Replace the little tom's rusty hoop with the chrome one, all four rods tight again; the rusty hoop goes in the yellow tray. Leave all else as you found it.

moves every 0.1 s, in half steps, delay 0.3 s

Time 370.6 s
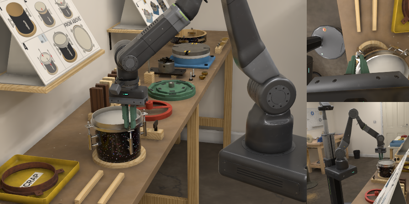C521 R478660614500600500402500520010e542535608

R503498500498394501500
R501500502498402501500
R501498502500438500500
hold
hold
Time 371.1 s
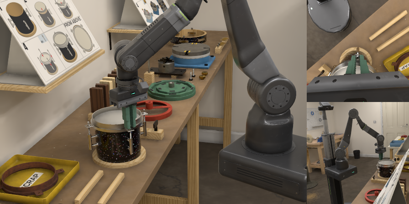C521 R478660614500600500429500430010e542535608

R504500502500500500490
hold
hold
hold
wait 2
R501498502498508501500
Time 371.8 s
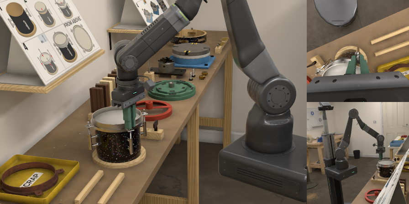C521 R478660615501600500443500418010e542535608

R501498502500544500500
R501498502500582500500
R501498502500600500500
R501498502501606502500
R501498502500606500500
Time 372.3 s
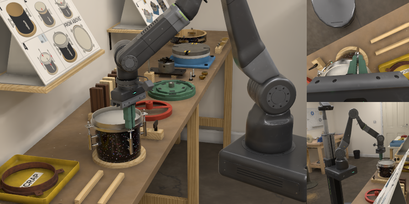C521 R478660614500600500432500426004e541535608

R501498502500606500500
R501498502500606500500
R501498502500606500500
R503498500500606500500
R503498500500604500500
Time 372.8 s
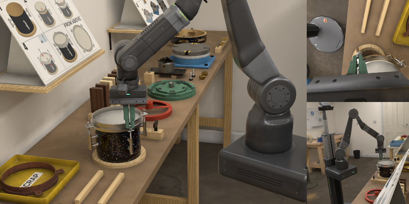C521 R477660614500600500401500513004e542535608

R503498500500604500500
R504498502500606500500
R504498502500606500500
R503498500500606500500
R503498500500606500500
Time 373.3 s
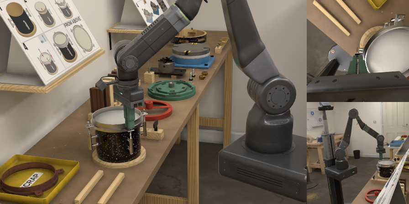C521 R477660614500600500456500590004e542535608

R503498500500606500500
R503498500500606500500
R503498500500606500500
R503498500498606501500
R503498500498606501500
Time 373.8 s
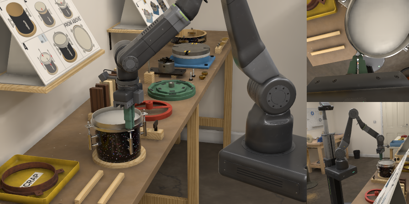C521 R477660615500600501550500586004e542535608

R503498500500604500500
R503498500500604500500
R503498500500606500500
R503498500500600500510
R503498500500562500506
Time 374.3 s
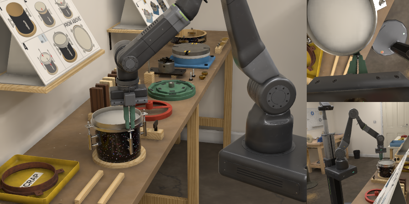C521 R477660615500600500600500507004e542535608

R503498500498522501500
hold
R503498500500500500500
hold
hold
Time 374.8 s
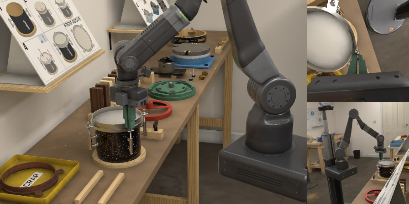C521 R478660615500600500582500443006e542535608

hold
R501500502500456500500
R501500502500412500500
R501498502500396500500
R503498500500396500500
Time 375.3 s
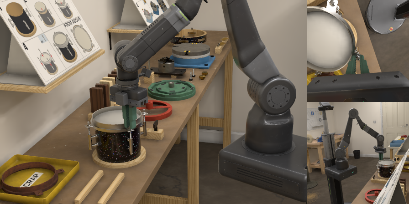C521 R478660614500600500584500446010e542535608

R503498500500394500500
R503500500500394500500
R501500502500394500500
R501498502500394500500
R501498502500394500500
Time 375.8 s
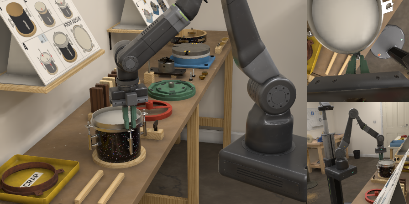C521 R478660614500600500592500538010e542535608

R503498500500394500500
R503500500500394500500
R501498502500394500500
R501498502500396500500
R503498500500396500500
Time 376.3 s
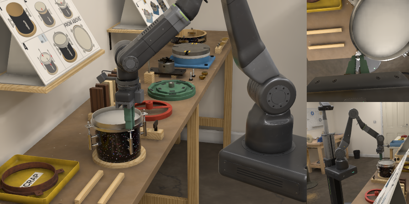C521 R478660614500600500519500598010e542535608

R503500500500394500500
R501500502500394500500
R501498502500394500500
R503498500500394500500
R503498500500394500500
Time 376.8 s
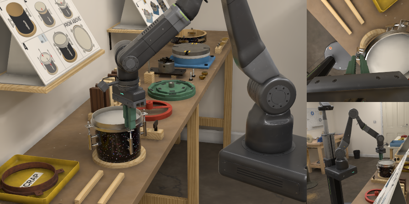C521 R478660614500600500429500571010e542535608

R501500502500394500500
R501500502500396500500
R503498500500396500500
R503498500500394500500
R503498500500400500500
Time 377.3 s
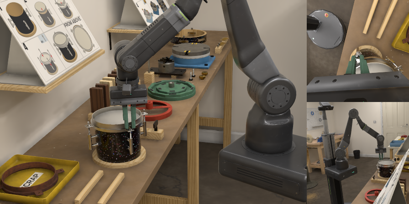C521 R477660614500600500402500480010e542535608

R501500502500438500500
R501500502498478501500
hold
R503498500500500500490
hold
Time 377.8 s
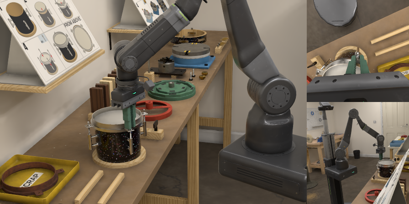C521 R477660614500600500443500418010e541535608

hold
hold
hold
hold
R501498502500508500500
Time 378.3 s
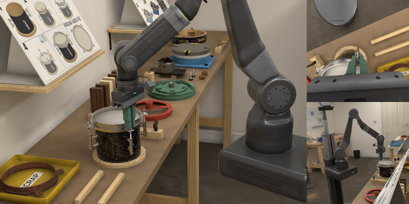C521 R478660614500600500443500418005e541535608

R501498502500544500500
R501498502500582500500
R501498502500600500500
R501498502500604500500
R501498502501604502500
R501498502501604502500
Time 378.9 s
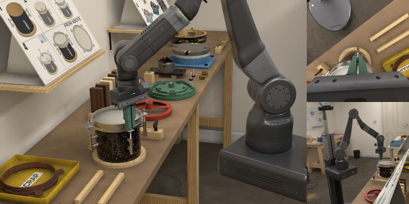C521 R478660614501600500421500439004e541535608

R501498502500604500500
R501498502500604500500
R503498500500604500500
R503498500500604500500
R504498502500606500500
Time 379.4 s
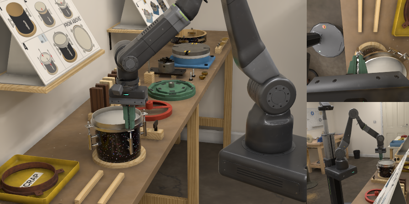C521 R477660614500600500405500531004e542535608

R504498502500606500500
R504498502500604500500
R503500500500604500500
R503498500500604500500
R503498500500604500500
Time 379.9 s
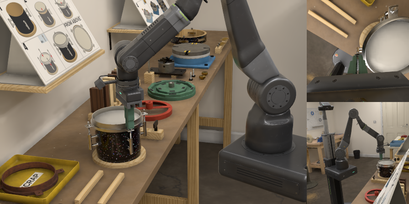C521 R477660614500600500472500596004e542535608

R503498500498604501500
R503500500498604501500
R503500500500606500500
R503498500500598500500
R503498500500562500500
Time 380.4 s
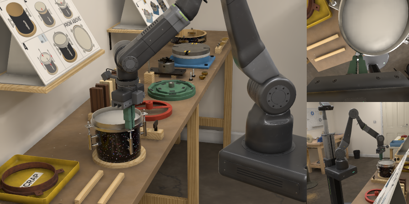C521 R477660615500600500563500578004e542535608

hold
hold
hold
R503498500500500500510
R503498500500500500506
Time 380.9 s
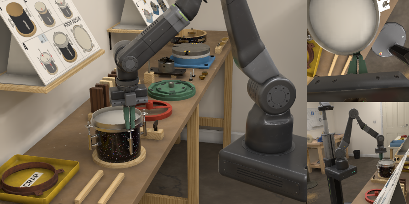C521 R477660615500600501598500522004e541535608

hold
hold
hold
hold
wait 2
R501488502
